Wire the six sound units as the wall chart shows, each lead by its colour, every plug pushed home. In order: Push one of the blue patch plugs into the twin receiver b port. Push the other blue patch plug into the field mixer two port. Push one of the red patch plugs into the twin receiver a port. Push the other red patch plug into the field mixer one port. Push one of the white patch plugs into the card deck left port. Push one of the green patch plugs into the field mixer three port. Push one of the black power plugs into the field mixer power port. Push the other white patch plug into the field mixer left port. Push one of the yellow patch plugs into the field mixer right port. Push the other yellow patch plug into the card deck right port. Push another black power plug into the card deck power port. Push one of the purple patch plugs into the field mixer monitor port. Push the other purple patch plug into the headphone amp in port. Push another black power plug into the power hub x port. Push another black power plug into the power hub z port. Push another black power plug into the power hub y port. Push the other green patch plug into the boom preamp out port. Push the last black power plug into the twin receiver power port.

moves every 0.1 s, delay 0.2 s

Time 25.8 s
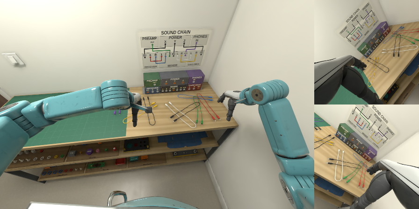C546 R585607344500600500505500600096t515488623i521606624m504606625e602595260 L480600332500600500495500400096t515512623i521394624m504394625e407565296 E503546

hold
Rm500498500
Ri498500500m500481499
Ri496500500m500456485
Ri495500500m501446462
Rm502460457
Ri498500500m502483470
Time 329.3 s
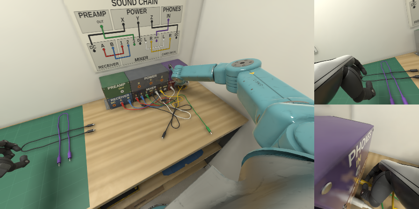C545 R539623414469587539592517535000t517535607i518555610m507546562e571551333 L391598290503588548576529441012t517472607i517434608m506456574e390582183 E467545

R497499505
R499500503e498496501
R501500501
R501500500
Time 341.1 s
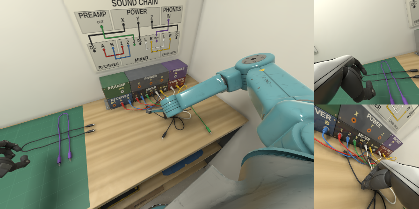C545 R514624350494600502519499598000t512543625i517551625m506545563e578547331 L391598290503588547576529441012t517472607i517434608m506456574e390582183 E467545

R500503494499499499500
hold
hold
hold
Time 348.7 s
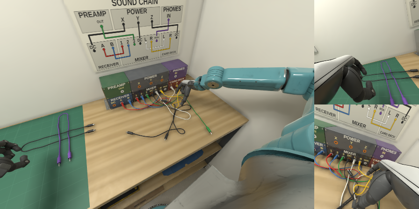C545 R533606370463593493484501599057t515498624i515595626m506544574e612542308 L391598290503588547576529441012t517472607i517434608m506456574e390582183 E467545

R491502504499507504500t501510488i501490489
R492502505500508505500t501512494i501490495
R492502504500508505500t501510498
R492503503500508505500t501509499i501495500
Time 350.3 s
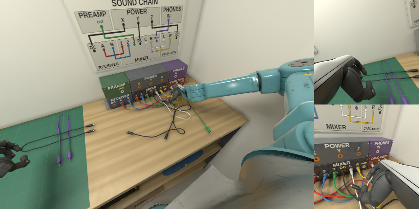C545 R520613377441579516527500596011t517529606i518565607m506544574e602544318 L391598290503588547576529441012t517472607i517434608m506456574e390582183 E467545

hold
R500501500
hold
hold
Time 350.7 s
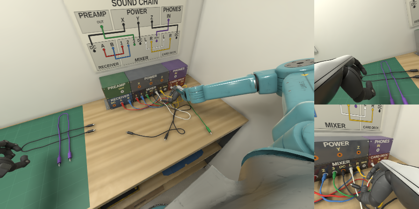C545 R520614377441579517527500596012t517528606i518566607m506543574e601545319 L391598290503588547576529441012t517472607i517434608m506456574e390582183 E467545

hold
Re502506498
Re504510496
Re504512495
hold
Re501509497
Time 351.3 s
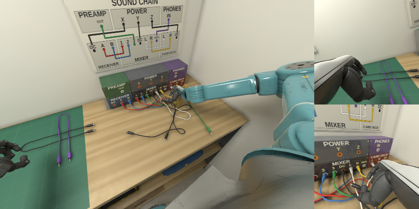C545 R520614377441579517527500596012t517528606i518566607m506543574e602546318 L391598290503588547576529441012t517472607i517434608m506456574e390582183 E467545

Re502511496
Re503511495
Re503511495
Re502510496
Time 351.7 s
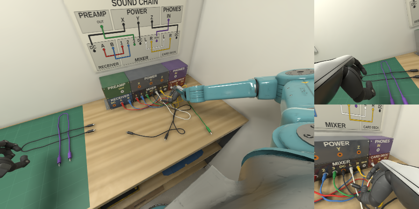C545 R520614377441579517527500596012t517528606i518566607m506543574e603551316 L391598290503588547576529441012t517472607i517434608m506456574e390582183 E467545

Re501511496
Re502511495
Re501513495
Re501514494
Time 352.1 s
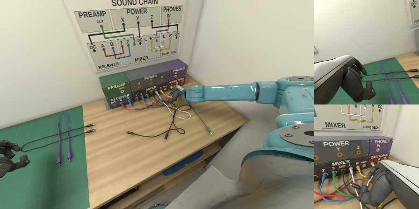C545 R520614377441579517527500596012t517528606i518566607m506543574e604555314 L391598290503588547576529441012t517472607i517434608m506456574e390582183 E467545

Re501515493
Re500516493
Re500518492
Re499521490
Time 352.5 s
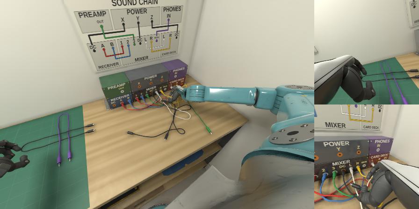C545 R520614377441579516527500596012t517528606i518566607m506543574e605561312 L391598290503588547576529441012t517472607i517434608m506456574e390582183 E467545

R500500500500501501500e497524489
Re496527487
Re493530486
Re490532484
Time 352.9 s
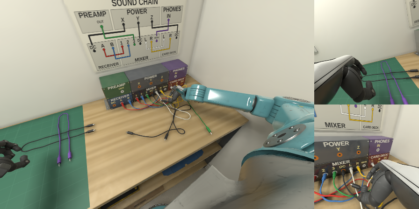C545 R520614377441579517528500596012t517528606i518566607m506543574e604570307 L391598290503588547576529441012t517472607i517434608m506456574e390582183 E467545

Re490527487
hold
R500500501
hold
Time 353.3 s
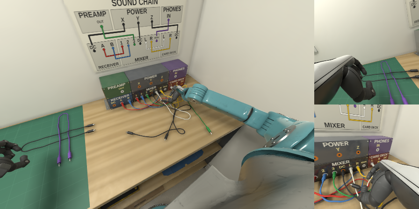C545 R520614377440579517528501596012t517528606i518566607m506543574e601582301 L391598290503588547576529441012t517472607i517434608m506456574e390582183 E467545

R500500500
hold
R495501501
R489501503501499501500
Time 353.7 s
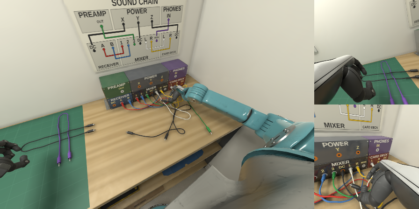C545 R520614377441579517528500596012t517528606i518566607m506543574e601582301 L391598290503588547576529441012t517472607i517434608m506456574e390582183 E467545

R483504504501497503500
R480508505502495505500
R484511504502496505500
R492513502501497504500
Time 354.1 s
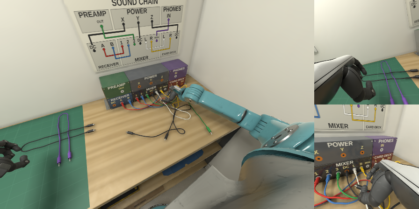C545 R515615378438577516525500597012t517528606i518566607m506543574e597585302 L391598290503588547576529441012t517472607i517434608m506456574e390582183 E467545

R498513501
R501513500
R501511499
R501508499
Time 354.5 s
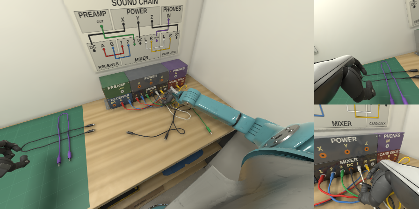C545 R511621379434573514521500598012t517528606i518566607m506543574e594588301 L391598290503588547576529441012t517472607i517434608m506456574e390582183 E467545

R501506500
R501504500
R500502500
hold
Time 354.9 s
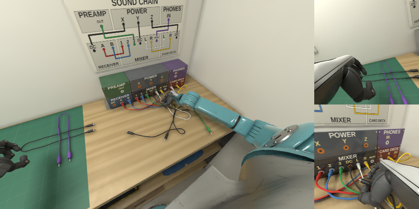C545 R512624379434573515521500598012t517528606i518566607m506543574e594590300 L391598290503588547576529441012t517472607i517434608m506456574e390582183 E467545

hold
Rt500504500i500497500
R500500500t500505500i500496500
Ri500495500
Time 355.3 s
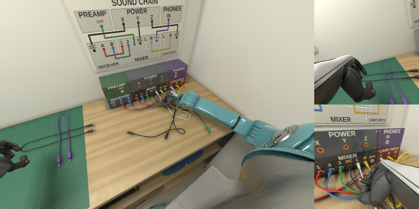C545 R512624379434573515521500598012t517528606i518566607m506543574e594590300 L391598290503588547576529441012t517472607i517434608m506456574e390582183 E467545

Ri500495500
Ri500495500
Rt500501500i500495500
Rt500502500i500495500
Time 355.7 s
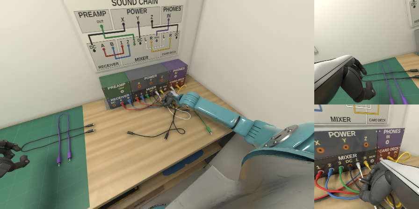C545 R512624379434573515521500598004t517533606i518560608m506543574e594590300 L391598290503588547576529441012t517472607i517434608m506456574e390582183 E467545

Ri500499500
Rt502510494i502490493m500500498
Rt503519488i504482487m500500497
R500499500t504523484i506478483m500500497
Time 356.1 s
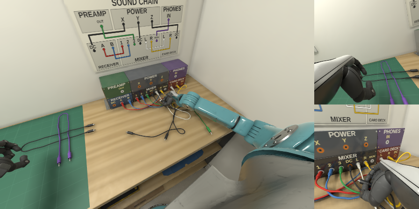C545 R512624379434573515521500598001t517534606i518557608m506543574e594590300 L391598290503588547576529441012t517472607i517434608m506456574e390582183 E467545

R500496500t503521486i505480485m500500497
R500492500t502519488i504481487m500500497
R500488500t502515491i504484490m500500497
R500486500t501513493i503486491m500500497
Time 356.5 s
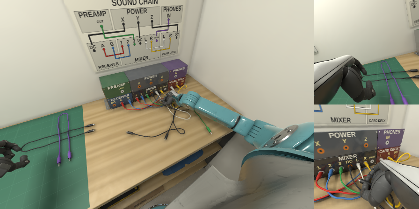C545 R512623379434573515521500598000t518535606i518557608m507543570e594590300 L391598290503588547576529441012t517472607i517434608m506456574e390582183 E467545

R500484500m500500497
R500484500
R500490500m500500497
hold
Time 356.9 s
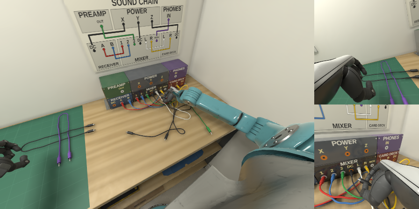C545 R512618379434573515521500598000t518536606i518557608m507544567e595588301 L391598290503588547576529441012t517472607i517434608m506456574e390582183 E467545

hold
R503495502m500501498
R507488504
R511481507499503499500
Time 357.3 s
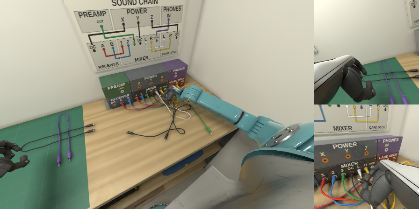C545 R512615379434573514521500598000t518536606i519557608m507544564e595587302 L391598290503588547576529441012t517472607i517434608m506456574e390582183 E467545

R515476509498508499500
R519473512497513498500e502488509
R523474515496517498500e498489511
R525479518495519498500e493493512
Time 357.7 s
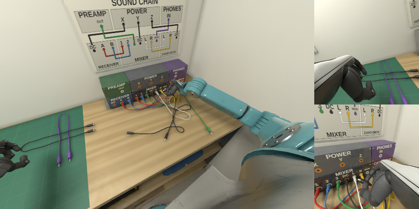C545 R517606382436574518529502596000t518536606i519557608m507545563e598583304 L391598290503588547576529441012t517472607i517434608m506456574e390582183 E467545

R526486520494520498500t502515491i504484489e490496512
R526490521494520498500m500501500
R526494522494520498500t501512493i503486491
R527498523494520499500t502515491i504484489
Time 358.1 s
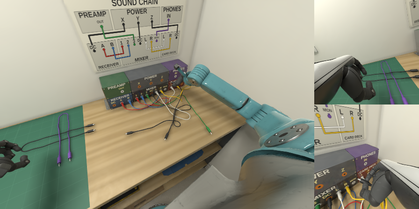C545 R527599390443578528552507585000t518536606i518557608m507545563e596580309 L391598290503588547576529441012t517472607i517434608m506456574e390582183 E467545

R528500525495520499500t501514492i503485490
R528503527495520499500
R528508528495519500500
R526518527496516500500
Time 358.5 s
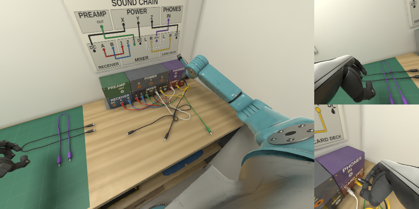C545 R541598401456582537577513562001t518536606i519557608m507545563e589579314 L391598290503588547576529441012t517472607i517434608m506456574e390582183 E467545

R522528524497513500500t502517490i503482488
R513534517498507500500t503520488i504480485e489504503
R505535511500502500500t503522485i505478482e493506499
R500531506t504525483i506476480e494508498
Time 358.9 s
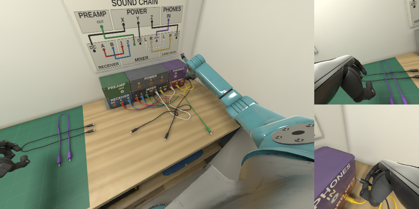C545 R552607412464584541589517543001t518536606i519557608m507545563e581579318 L391598290503588547576529441012t517472607i517434608m506456574e390582183 E467545

R498526503e494507498
R497520502t503523484i505477483
R498514501t503520487i505480486m500500499
R499509500t502517490i504483489m500500498
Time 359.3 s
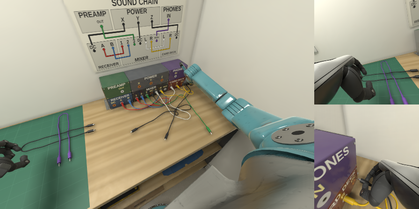C545 R552620415464584541589517543000t518536606i518556608m507545563e578582318 L391598290503588547576529441012t517472607i517434608m506456574e390582183 E467545

R499505501t501515492i503485491m500500499
R499503501
hold
hold
